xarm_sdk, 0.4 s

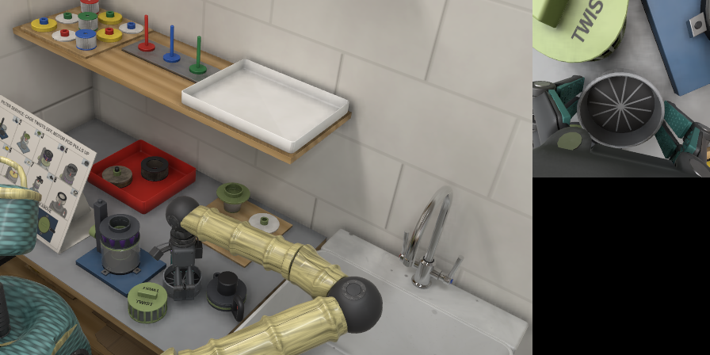R 542 -140 15, 0 -1 -100, 86 52 -1, 112. Base. Camera -576 -673 1261, 78 23 -58, 35 -93 10
arm.set_servo_cartesian([541.7, -140.0, 15.4, -179.6, 0.2, 121.2])
arm.set_gripper_position(848)
base.move(0.0, 0.0, 0.0)

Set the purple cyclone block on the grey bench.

arm.set_servo_cartesian([541.3, -139.6, 26.3, -179.5, 0.2, 121.1])
arm.set_gripper_position(850)
base.move(0.1, 0.0, 0.0)
